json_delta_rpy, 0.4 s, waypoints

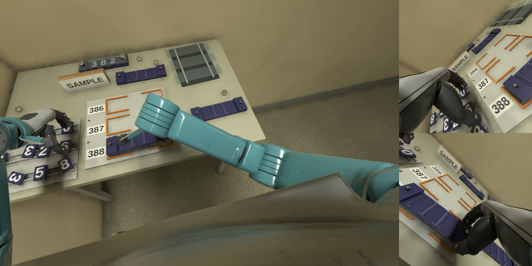R 432 28 63, -7 1 -100, 100 0 -7, 52, tips 15 13 125, 21 79 126, 4 80 125. L 456 289 98, 0 0 -100, -100 0 0, 70, tips 15 -4 124, 21 -89 125, 4 -89 125. Base. Camera 133 -16 556, 46 -12 -88, -25 -97 0

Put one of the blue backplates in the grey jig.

{"right": {"position": {"x": 0.2, "y": 0.1, "z": -2.2}, "rotation": {"roll": 0.3, "pitch": 0.0, "yaw": 0.1}, "grip": 0.39, "thumb": {"thumb_x": 2.0, "thumb_y": 29.6, "thumb_z": -6.4}, "index": {"index_x": -0.3, "index_y": -20.5, "index_z": -4.1}, "middle": {"middle_x": 0.5, "middle_y": -11.0, "middle_z": -2.0}}, "left": {"position": {"x": 0.1, "y": 0.0, "z": -0.2}, "thumb": {"thumb_x": 0.2, "thumb_y": -0.3, "thumb_z": -0.3}, "index": {"index_x": 0.0, "index_y": -0.1, "index_z": 0.0}, "middle": {"middle_x": 0.2, "middle_y": -0.6, "middle_z": 0.0}}}
